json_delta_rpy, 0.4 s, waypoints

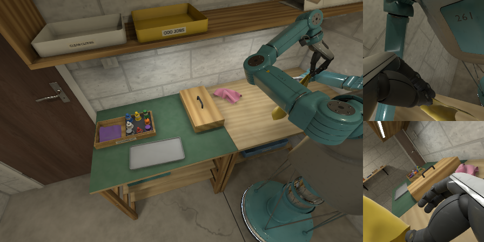R 467 -125 958, -71 68 -21, 69 72 0, 44, tips 15 17 124, 21 76 125, 4 77 126. L 351 -48 1168, -5 4 -100, 64 76 0, 0, tips 12 -45 125, 22 -49 125, 3 -52 127. Base. Camera -122 677 1609, 65 -14 -75, -27 -96 -6

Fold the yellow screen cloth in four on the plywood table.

{"right": {"position": {"x": -0.6, "y": -0.8, "z": 0.2}, "rotation": {"roll": -0.2, "pitch": 0.0, "yaw": -2.0}, "thumb": {"thumb_x": 0.0, "thumb_y": -0.6, "thumb_z": 0.0}, "index": {"index_x": 0.0, "index_y": -0.6, "index_z": 0.0}, "middle": {"middle_x": 0.0, "middle_y": 0.8, "middle_z": 0.0}}, "left": {"position": {"x": 5.1, "y": 4.4, "z": 0.0}, "rotation": {"roll": 0.0, "pitch": 0.0, "yaw": 5.3}, "thumb": {"thumb_x": 5.6, "thumb_y": -25.3, "thumb_z": -10.7}, "index": {"index_x": -2.4, "index_y": 17.3, "index_z": -8.1}, "middle": {"middle_x": 1.6, "middle_y": 11.7, "middle_z": -6.4}}, "base": {"forward": 0.0, "left": 0.2, "turn_left": 0.0}}
